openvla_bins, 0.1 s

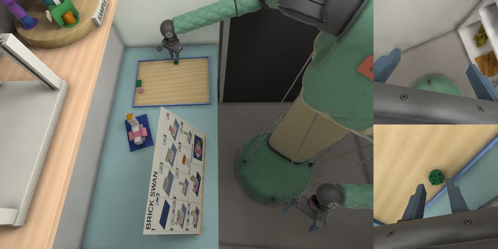R -70 -403 1277, 11 40 91, -79 -52 32, 34. L 483 412 927, -23 72 66, -77 -54 33, 110. Base. Camera 1049, -11 -40 -91

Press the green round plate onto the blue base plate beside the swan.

128 129 128 128 128 128 79 128 128 128 128 128 128 255 128 128 128
